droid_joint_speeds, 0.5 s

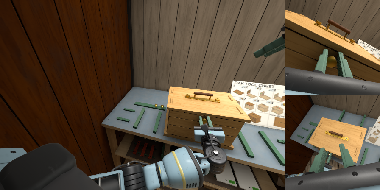R joints 117 12 -47 45 78 -89 -15, 662 -104 530, 46 52 -72, 75 -67 0, 34. L joints 54 -11 -50 66 -64 -66 94, 654 -10 201, 97 25 5, 23 -94 25, 23. Torso joints 492. Base. Head 30 31. Camera 125 45 600, 74 44 -51, 51 -86 0

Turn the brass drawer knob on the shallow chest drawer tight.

[0.00, 0.00, 0.00, 0.01, 0.00, 0.00, 0.01, 0.69, 0.10, 0.07, -0.17, 0.01, 0.17, -0.08, -1.46, 1.00, 0.000, 0.000, 0.000, -0.002, 0.00, 0.00]
